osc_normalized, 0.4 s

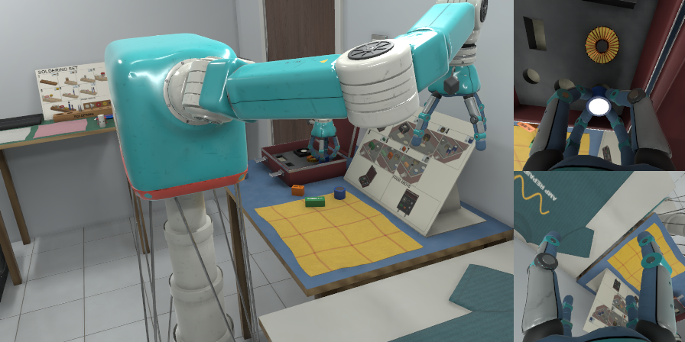R 439 -416 344, 0 0 -100, 0 100 0, 126, tips 0 -73 123, 72 0 123, 0 72 123, -72 0 123. L 526 257 65, -1 0 -100, 61 80 -1, 29, tips 0 21 122, 22 0 122, 0 -22 123, -21 0 123. Base. Camera -145 -1058 620, 29 88 -37, 94 -34 -7

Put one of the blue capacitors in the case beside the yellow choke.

[0.000, 0.000, 0.000, 0.000, 0.000, 0.000, -1.00, 0.000, 0.000, 0.000, 0.000, 0.000, 0.000, 0.000, 0.000, 0.000, 0.000, 0.000, 0.000, 0.014, -0.002, -0.031, 0.000, 0.000, 0.000, 0.76, 0.000, 0.000, 0.000, 0.000, 0.000, 0.000, 0.000, 0.000, 0.000, 0.000, 0.000, 0.000, 0.000, 0.000, 0.000]
